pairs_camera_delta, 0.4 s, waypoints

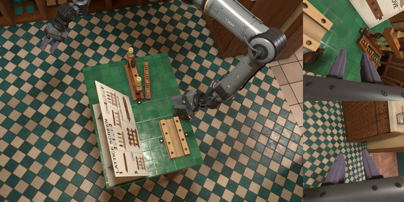R -507 -254 1343, -57 73 37, -61 -8 -79, 38. L 118 6 1339, -72 7 69, -42 -84 -36, 33. Base. Camera 2156, 8 -38 -92

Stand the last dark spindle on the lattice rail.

R: position x=+0 y=+0 z=+0 rotation rx=-0.1 ry=+0.2 rz=-0.1 | L: position x=+38 y=+28 z=+13 rotation rx=-24.5 ry=+2.5 rz=+23.9 | base forward=+0 left=+0 turn_left=+0.0
